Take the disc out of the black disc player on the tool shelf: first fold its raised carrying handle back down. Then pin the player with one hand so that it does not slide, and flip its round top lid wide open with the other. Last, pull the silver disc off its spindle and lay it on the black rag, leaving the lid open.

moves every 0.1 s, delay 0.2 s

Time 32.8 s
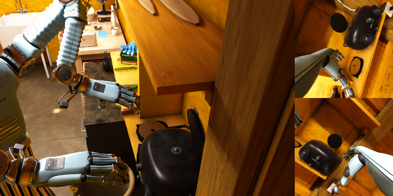C534 R469636357534594507592465518108t516523626i525655627m507655627r489656622l472656603e350587328 L471649451510591540401504516108t516485622i525337623m506337623r489337618l472338597e434557495

hold
hold
L498499499
L499499500
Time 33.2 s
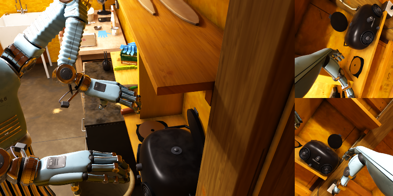C534 R469636358534594507592465518108t516523626i525655627m507655627r489656622l472656603e350587328 L472650452510591540401504516108t516485622i525337623m506337623r489337618l472338597e434557495

hold
hold
hold
hold
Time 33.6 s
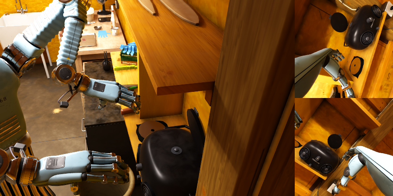C534 R469636358534594507592465518108t516523626i525655627m507655627r489656622l472656603e350587328 L472649452510591540401504516108t516485622i525337623m506337623r489337618l472338597e434557495

hold
hold
L500500500
hold
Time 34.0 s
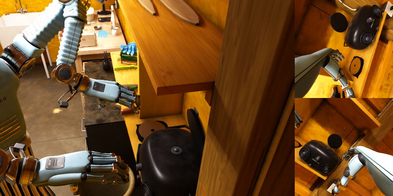C534 R469636358534594507592465518108t516523626i525655627m507655627r489656622l472656603e350587328 L472649451510591541401504516108t516485622i525337623m506337623r489337618l472338597e434557495

hold
hold
hold
hold
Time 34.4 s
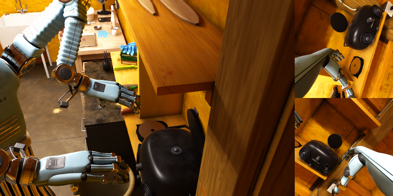C534 R469636358534594507592465518108t516523626i525655627m507655627r489656622l472656603e350587328 L472649451510591541401504516108t516485622i525337623m506337623r489337618l472338597e434557495

hold
hold
hold
hold
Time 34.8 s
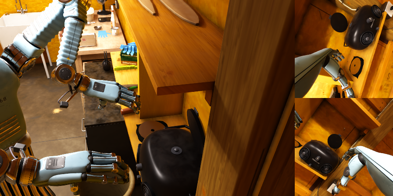C534 R469636358534594507592465518108t516523626i525655627m507655627r489656622l472656603e350587328 L472649451510591541401504516108t516485622i525337623m506337623r489337618l472338597e434557495

done
